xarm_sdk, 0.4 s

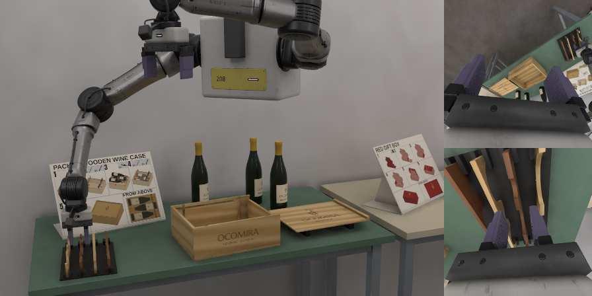R 464 -398 102, 0 0 -100, 72 -70 0, 36. L 607 110 663, 0 0 -100, 0 -100 0, 94. Base. Camera 1602 873 748, -83 -52 -21, -52 85 -2
right.set_servo_cartesian([464.2, -398.1, 101.6, -179.8, 0.1, 45.7])
right.set_gripper_position(325)
left.set_servo_cartesian([607.3, 110.5, 663.1, 180.0, 0.0, 0.0])
left.set_gripper_position(850)
base.move(0.0, 0.0, 0.0)

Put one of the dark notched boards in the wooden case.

right.set_servo_cartesian([464.1, -398.8, 94.9, -180.1, 0.0, 45.9])
left.set_servo_cartesian([607.2, 110.4, 663.0, 179.9, 0.0, 0.0])
